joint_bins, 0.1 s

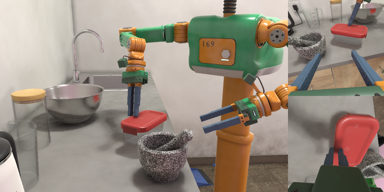R joints 84 60 -93 119 -106 67 52, 385 -154 101, 28 19 -94, -19 97 14, 11. L joints -10 74 -36 131 -101 2 -35, 322 79 106, 54 -75 -38, -81 -58 0, 80. Torso joints 905. Camera 960 418 378, -71 -65 -26, -67 74 -1

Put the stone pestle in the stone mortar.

126 126 127 126 126 128 128 23 128 128 128 128 128 128 128 255 128
